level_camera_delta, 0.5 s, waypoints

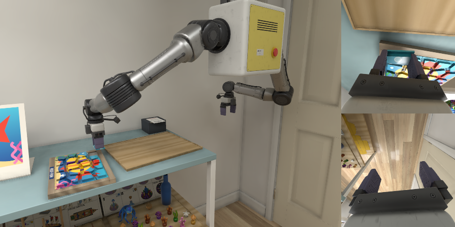R 381 347 1492, 0 100 0, 77 0 64, 94. L -339 363 977, 1 100 0, 45 0 -89, 50. Base. Camera 1287, 0 23 97, 100 2 0

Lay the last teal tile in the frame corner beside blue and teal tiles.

R500500500 L476513486500518501496 B500500500
